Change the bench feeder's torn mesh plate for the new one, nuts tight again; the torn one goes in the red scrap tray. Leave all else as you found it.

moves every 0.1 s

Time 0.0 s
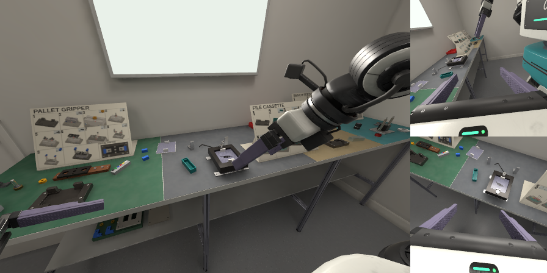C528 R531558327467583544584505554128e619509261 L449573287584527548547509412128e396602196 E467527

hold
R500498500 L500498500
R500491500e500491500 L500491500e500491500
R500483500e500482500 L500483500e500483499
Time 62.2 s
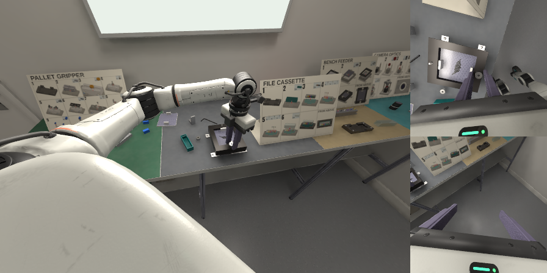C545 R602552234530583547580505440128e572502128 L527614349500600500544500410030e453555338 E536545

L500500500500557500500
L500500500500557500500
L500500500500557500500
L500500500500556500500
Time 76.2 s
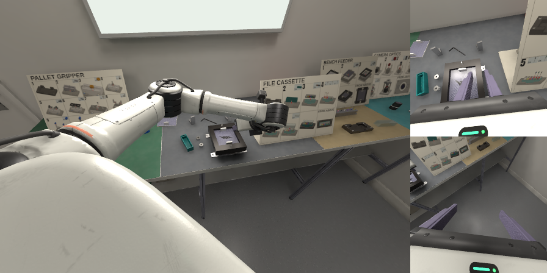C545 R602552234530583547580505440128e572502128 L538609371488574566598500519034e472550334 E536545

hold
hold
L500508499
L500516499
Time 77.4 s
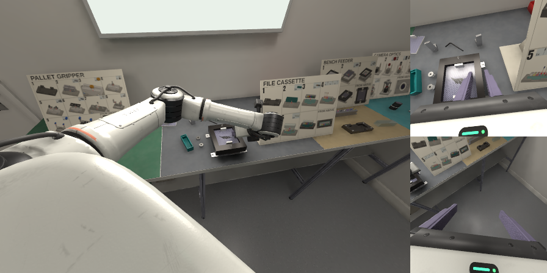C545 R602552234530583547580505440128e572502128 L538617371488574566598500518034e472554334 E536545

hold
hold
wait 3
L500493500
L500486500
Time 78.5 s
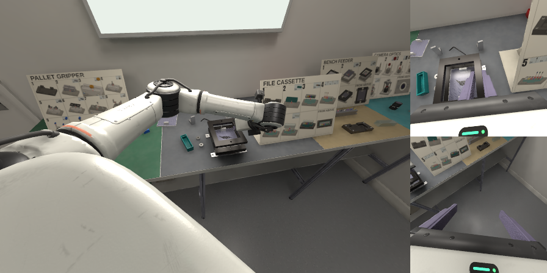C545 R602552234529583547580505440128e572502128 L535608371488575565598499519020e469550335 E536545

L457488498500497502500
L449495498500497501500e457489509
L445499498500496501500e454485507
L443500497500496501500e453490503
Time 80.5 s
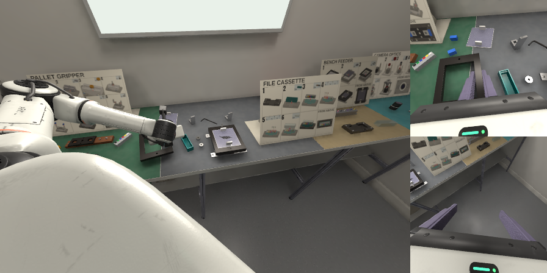C545 R602552234530583547580505440128e572502128 L452622367477575562594500535020e398545322 E536545

hold
hold
L499506500
L499513500
L499514500
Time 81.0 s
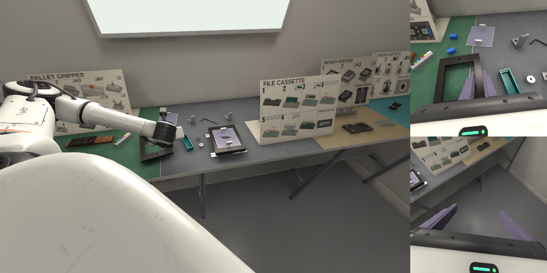C545 R602552234530583547580505440128e572502128 L452625368477575562594500535020e398546322 E536545

L500511500500500499516
L500506499
hold
hold
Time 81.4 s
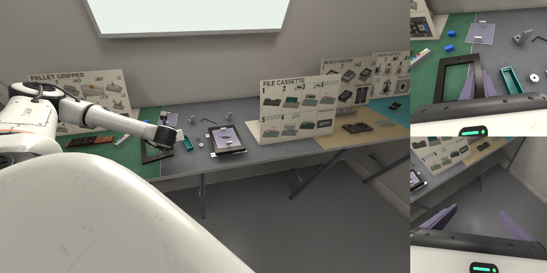C545 R602552234530583547580505440128e572502128 L452628368477575562594499535020e399546323 E536545

hold
hold
hold
hold
L500490500
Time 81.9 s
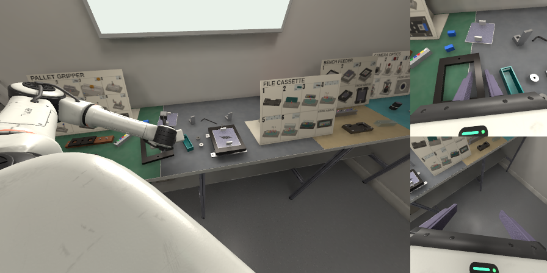C545 R602552234530583547580505440128e572502128 L452628368478575562594499535036e399546323 E536545

L500477500
L501463500
L505454500
L519458497
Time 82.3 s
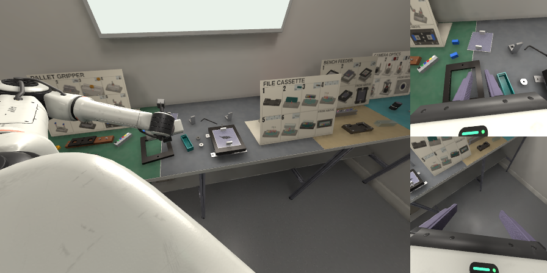C545 R602552234530583547580505440128e572502128 L453613368478575562594499535036e395543320 E536545

L535469495500501500506
L547483494500503500500e542497529
L553495493499504500500e549500529
L555499493499504501500e553502527
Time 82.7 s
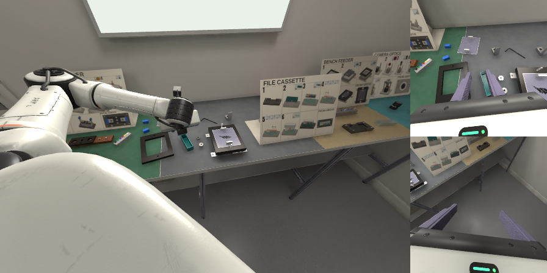C545 R602552234530583547580505440128e572502128 L472604365481575563595499531042e411542331 E536545

L554501492499504501500
L555500492500504500500
L555500492500504499500
L554501492499504500500e553498507
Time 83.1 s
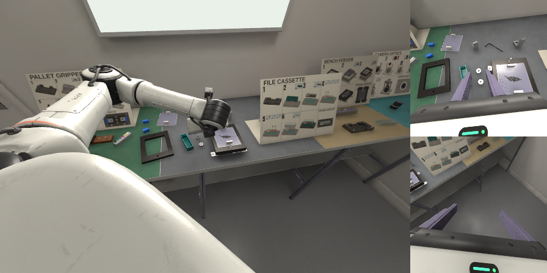C545 R602551234530583547580505440128e572502128 L496603361483576563597500526042e435543339 E536545

L554501492499505500500e553492503
L555500492500505499500e551493499
L551502493500504499500
L536507495500503499500
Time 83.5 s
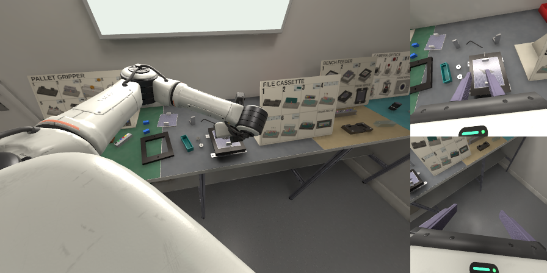C545 R602553234530583547580505440128e572502128 L520606358487576563598501520042e458543339 E536545

L520512497
L508509499
hold
hold
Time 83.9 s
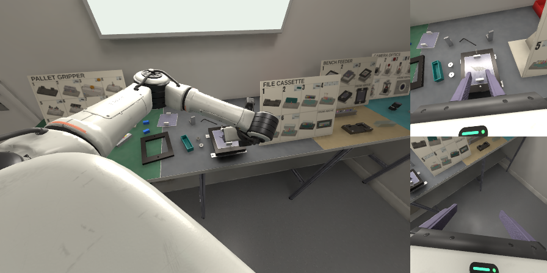C545 R602553234530583547580505440128e572502128 L525609357488576563598500519042e463545337 E536545

hold
hold
L500505501
L500511501
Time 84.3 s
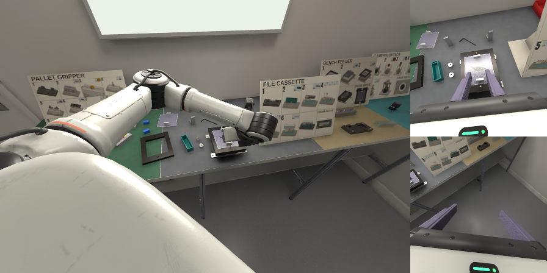C545 R602553234530583547580505440128e572502128 L525610357488576563598500519042e463545337 E536545

L500514500
L500515500
L500514500
L500511500
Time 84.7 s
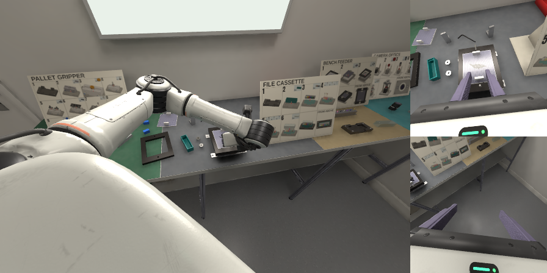C545 R602553234530583547580505440128e572502128 L525616357488576563598500519042e463548337 E536545

L500506500
hold
hold
L500500500499500500460
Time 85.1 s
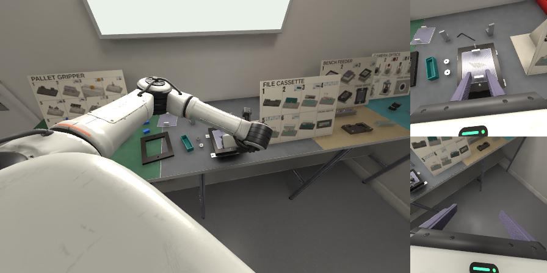C545 R602553234530583547580505440128e572502128 L525618357488576563598500519042e463549337 E536545

L500500500499500500460
L500500500500500500460
L500500500500500500463
hold
hold
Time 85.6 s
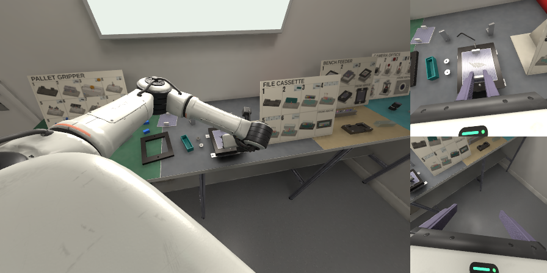C545 R602553234530583547580505440128e572502128 L525618357488577563598500519027e463549337 E536545

hold
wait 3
L500494500
L500486500
L499473501
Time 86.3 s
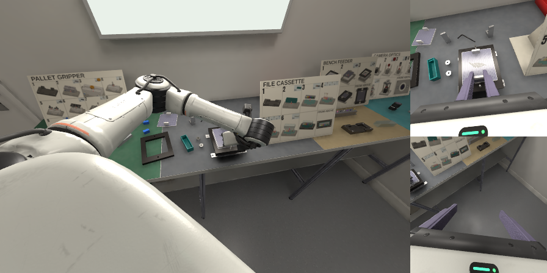C545 R602553234530583547580505440128e572502128 L525614357488577563598500518027e463548337 E536545

L495465503501502500500
L481470512501506500500
L467481521500509500500
L459491527500511500500
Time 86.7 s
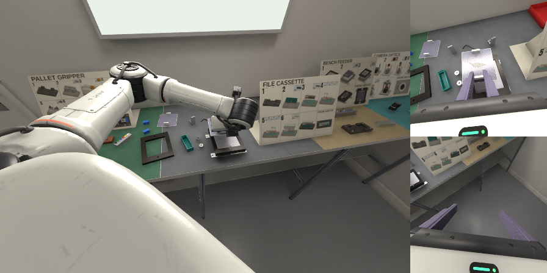C545 R602553234529583547580505441128e572502128 L515602364496577564600499508027e449541339 E536545

L457496528500512500500e434492496
L457499527500513501500e433493488
L458498527500513501500
L457498527500512500500
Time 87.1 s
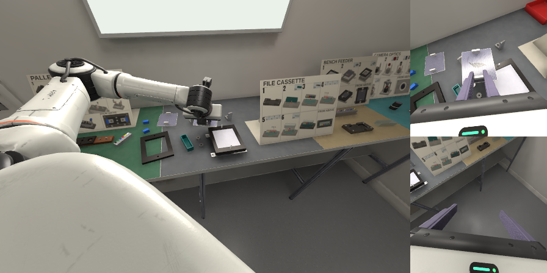C545 R602552234529583547580505441128e572502128 L496601376508577563599500488027e420538335 E536545

L457499527500512500500
L457499527501512500500
L457498527501513500500
L457498526500513500500
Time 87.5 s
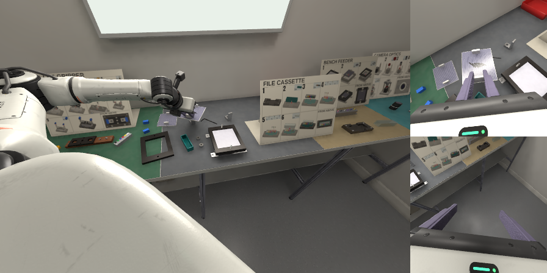C545 R602552234529583547580505441128e572502128 L477600388520577561595500469027e396539321 E536545

L457498526500513500500
L457499527501513501500
L457499527501512501500
L457498526500512500500
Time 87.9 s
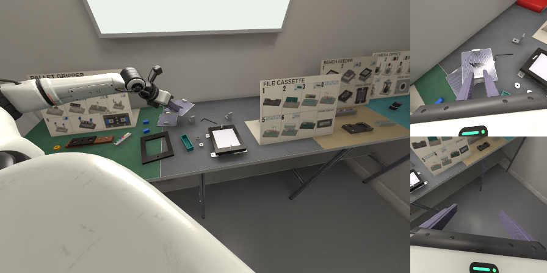C545 R602552234529583547580505441128e572502128 L460600398530577556588500453027e385540310 E536545

L459498524500512500500
L468498519501510501500
L479499513501507501500
L489499507
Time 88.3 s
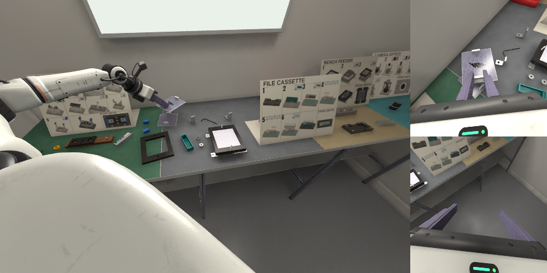C545 R602552234530583547580505441128e572502128 L445599407538577551580500440027e383539307 E536545

hold
hold
hold
hold
hold
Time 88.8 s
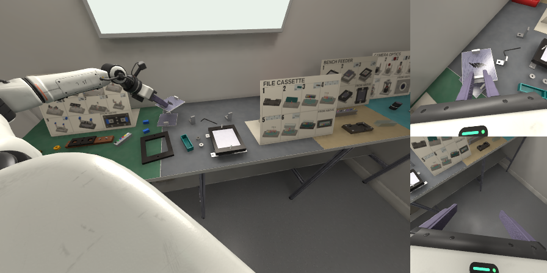C545 R602552234530583547580505440128e572502128 L445599407538577551580500440027e383539307 E536545

B506500494
B517500484
B529499472
L503502502500501500500 B540499462
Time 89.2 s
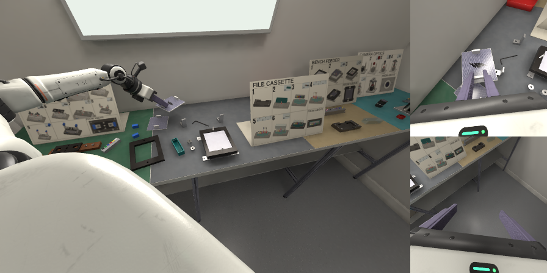C545 R603552234530583547580505440128e572502127 L445599407539577551580500440027e381539304 E536545

R502501500 L503501501 B549498453
B556497447
B561497442
L502499501 B563497440
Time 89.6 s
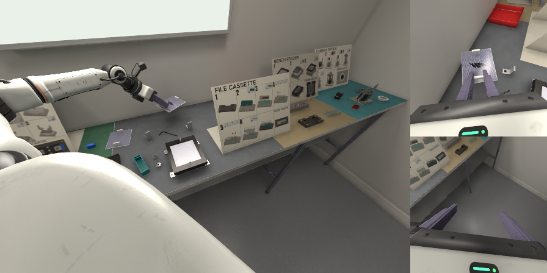C545 R603552233530583547580505441128e572503126 L446599407539577551580500439027e379539302 E536545

B563496439
R500500499 B561496442
L500499499 B556497446
B549498452
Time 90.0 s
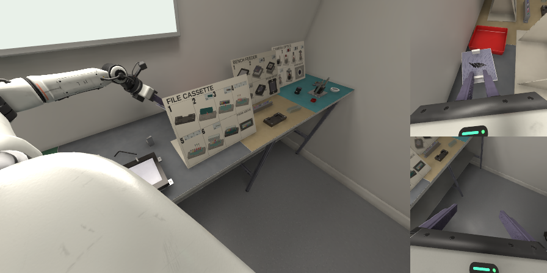C545 R602552233529583547580505441128e572503126 L446599407539577551580500440027e380539303 E536545

B540498461
L498498498 B530499471
R499500499 L498498498 B519500482
B507500492
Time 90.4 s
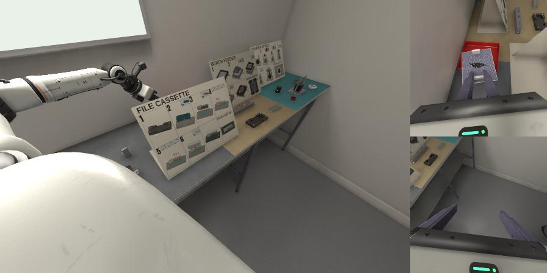C545 R602552233529583547580505441128e571503127 L445599407539577551580500440027e383539307 E536545

R498499500 L497499499
hold
hold
hold
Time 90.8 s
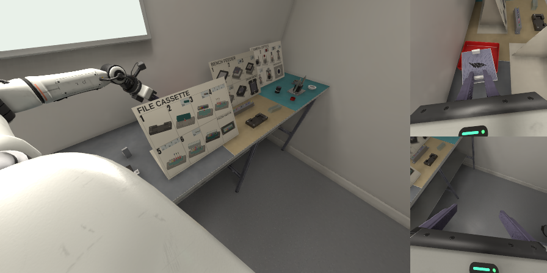C545 R602552234530583547580505440128e572502128 L445599407539577551580500440027e383539307 E536545

hold
hold
L505501507500502500500
L512504516500504500500
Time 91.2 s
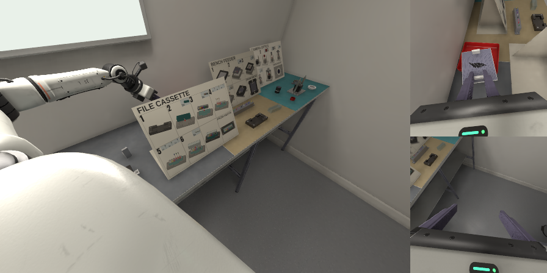C545 R602552234530583547580505440128e572502128 L447600410540577550578500438027e384539309 E536545

L519510525500506500500
L524514531501507500500
L525519530501506500500
L523523525501504500500
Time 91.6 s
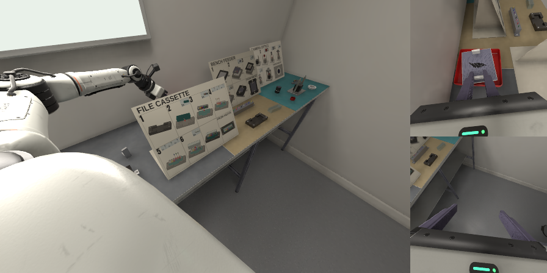C545 R602552234530583547580505440128e572502128 L457607422545577546572499430027e396541321 E536545

L517521518
L511516511
L505509505
L501503501500500500500
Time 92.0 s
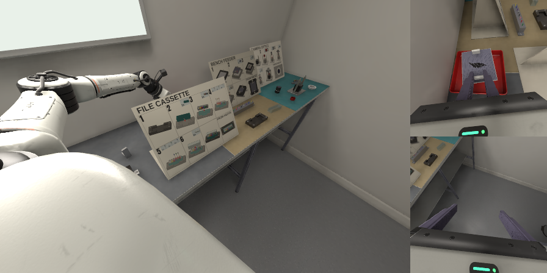C545 R602552234530583547580505440128e572502128 L461613426545576546571500430027e404544327 E536545

hold
hold
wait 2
L499507499500501500500
L498515499
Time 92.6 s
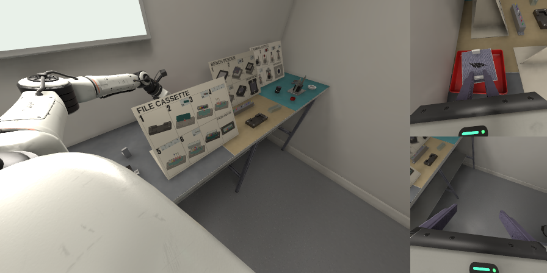C545 R602552234530583547580505440128e572502128 L461614426545577545571500430027e405544327 E536545

L498522500500501500500
L499525500
L500521499
L499513500500500500519
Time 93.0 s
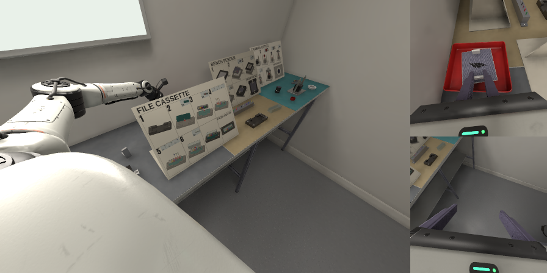C545 R602552234530583547580505440128e572502128 L461624426546577545570500429027e407548328 E536545

L500506500
hold
hold
hold
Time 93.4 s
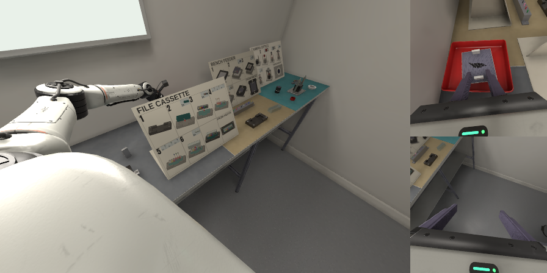C545 R602552234530583547580505440128e572502128 L461625426546577545570500429046e407549328 E536545

hold
hold
hold
L500490500
L499479499
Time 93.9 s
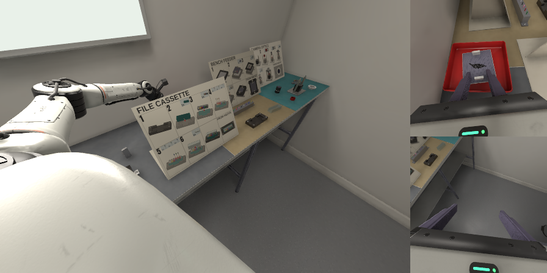C545 R602552234530583547580505440128e572502128 L460622426546577545570500429046e407548328 E536545

L497465497501498500500
L493456492502495499500
L484458483503490498500
L478467475504486496500
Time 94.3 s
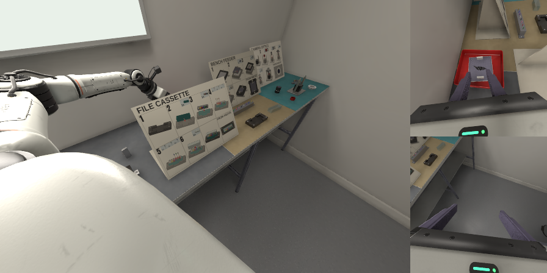C545 R602552234530583547580505440128e572502128 L455605420541574553578501437046e396541321 E536545

L480478476504487496500
L486486483502490497500
L494493492501495498500
hold
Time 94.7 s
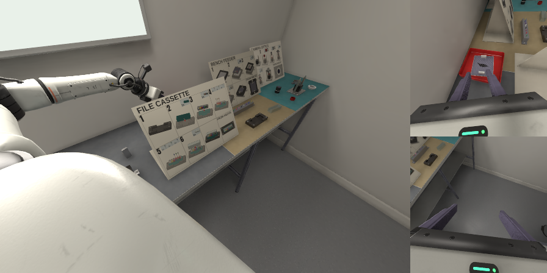C545 R602552234530583547580505440128e572502128 L450600414537570561585500448046e386540311 E536545

hold
hold
B499500501
B493500506
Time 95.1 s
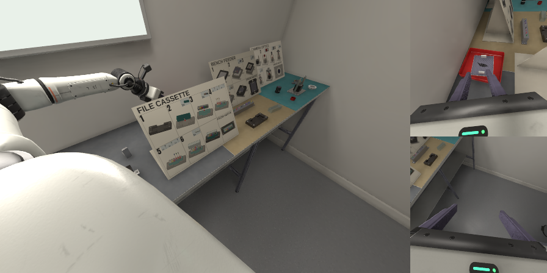C545 R602552234530583547580505440128e572502128 L450600414537571560585500447046e386540311 E536545

B483500516
B471499527
L497498498 B460499537
R499499499 B451498546
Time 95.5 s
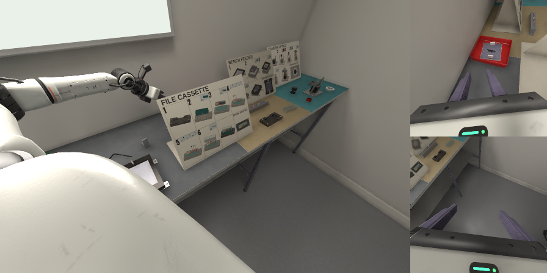C545 R602552234529583547580505440128e572502128 L450600414537571560585500447046e389540314 E536545

L498499498 B444497553
R499500500 L499500499500500500500 B439497557
B437497559
B437496560
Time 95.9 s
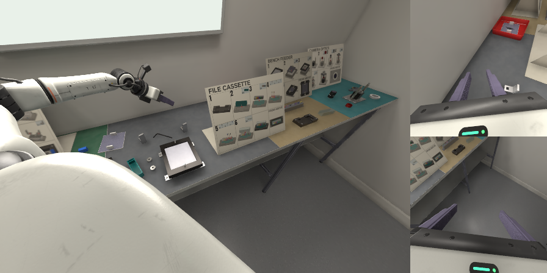C545 R602552234530583547580505440128e573502129 L450600414537571560585500447046e390540315 E536545

B439496558
R501500500 B444497554
B450498547
B459498539
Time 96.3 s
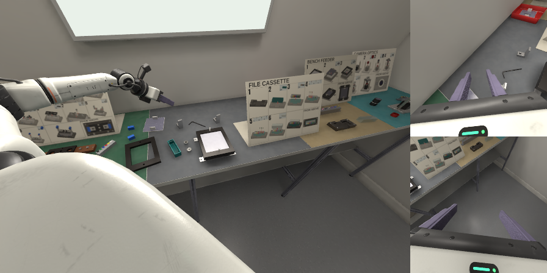C545 R602552234530583547580505440128e573502129 L450600414538570560585500447046e389540314 E536545

B469499530
R502501500 L502500501 B480500520
B491500508
L503501502
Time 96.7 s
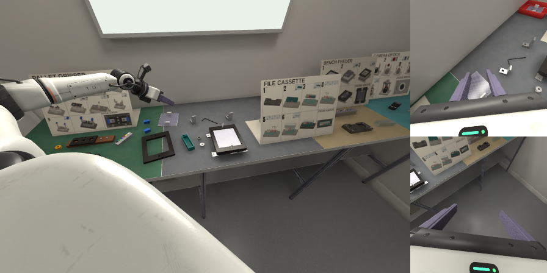C545 R602552234530583547580505440128e572502128 L450600414538570560585500447046e386540310 E536545

L503501501
R501500500
hold
hold
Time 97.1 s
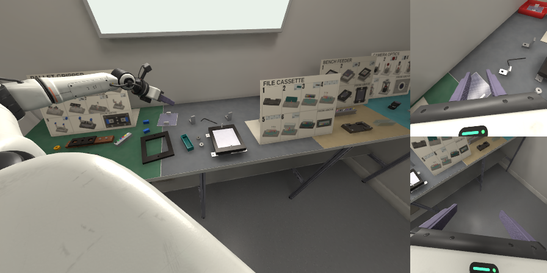C545 R602552234530583547580505441128e572502128 L450600414537571560585500447046e386540311 E536545

hold
hold
L497502495497490498500
L493505490495480496500
L490507485496474498500
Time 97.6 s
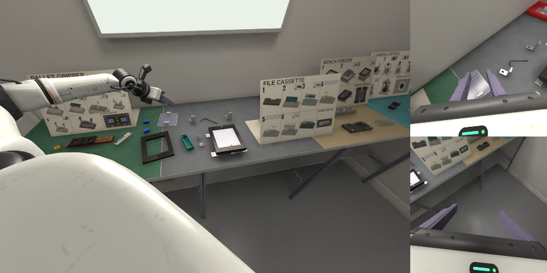C545 R602552234530583547580505440128e572502128 L449601412530572562592496461046e385539310 E536545

L488508482497471500500
L487515482499473502500
L487529483501477504500
L491535488501484504500
